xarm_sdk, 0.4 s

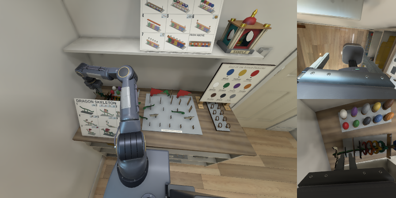R 418 -627 187, -2 -18 -98, -99 13 0, 13. L 410 175 323, 0 0 -100, 0 -100 0, 110. Base. Head -86 49. Camera -22 -79 761, 5 -65 -76, -100 -7 0
right.set_servo_cartesian([417.8, -626.7, 186.5, -179.9, -10.3, -97.2])
right.set_gripper_position(99)
left.set_servo_cartesian([410.1, 175.2, 322.8, -179.9, 0.1, 0.0])
left.set_gripper_position(850)
base.move(0.0, 0.0, 0.0)
head.move(-85.9, 49.5)

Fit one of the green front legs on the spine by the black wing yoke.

right.set_servo_cartesian([341.2, -620.3, 215.3, -178.5, -8.3, -111.9])
right.set_gripper_position(138)
left.set_servo_cartesian([409.4, 175.4, 323.0, -179.9, 0.1, 0.0])
base.move(-0.1, 0.0, 0.0)
head.move(-85.8, 49.5)
